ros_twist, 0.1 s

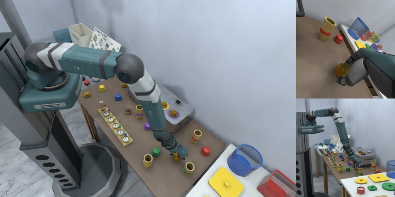R 610 -241 47, 0 0 -100, 90 -43 0, 26, tips 15 17 124, 15 73 125, 7 44 69. Camera 330 -589 900, 17 68 -72, 98 -18 6

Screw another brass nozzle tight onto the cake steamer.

twist: {linear: {x: -0.016, y: 0.104, z: 0.205}, angular: {x: 0.01, y: -0.02, z: 0.19}}
gripper: {position: 0.011}
thumb: {thumb_x: 0.000, thumb_y: 0.000, thumb_z: 0.000}
index: {index_x: 0.000, index_y: 0.000, index_z: 0.000}
middle: {middle_x: 0.000, middle_y: 0.000, middle_z: 0.000}
